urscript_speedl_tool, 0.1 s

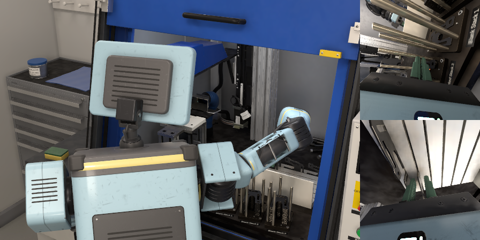R 360 1030 1862, -22 97 14, -54 0 -84, 22. L 76 1007 1639, 70 29 66, -13 95 -29, 2. Base. Camera 1083, -1 41 91, 100 2 0

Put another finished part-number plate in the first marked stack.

speedl(in_tool([0.000, 0.000, 0.000, -0.01, -0.04, 0.00]), a=5) # right
rq_move(254) # right
speedl(in_tool([-0.001, 0.018, 0.007, 0.07, -0.01, -0.10]), a=5) # left
rq_move(217) # left
set_base([0.000, 0.000, 0.00])
